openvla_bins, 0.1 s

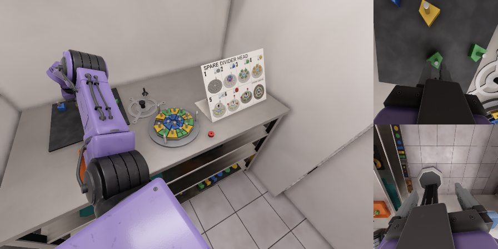R 371 166 178, 0 67 74, 62 59 -52, 94. L -526 -95 801, -10 53 84, 87 -36 33, 24. Base. Head 52 48. Camera 628, 0 -67 -74

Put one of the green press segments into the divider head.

128 128 128 128 128 128 255 128 128 128 129 128 129 64 128 128 128 128 128
